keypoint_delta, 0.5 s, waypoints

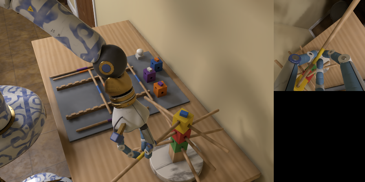R 15 578 392, 29 91 -28, -66 41 63, 15, tips 0 -15 148, 14 9 147, -13 9 147. Base. Camera 807, 0 68 73, 100 0 0

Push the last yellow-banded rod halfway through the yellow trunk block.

R518498519496502503502498497t500502499i500498499m499499499 B500500500
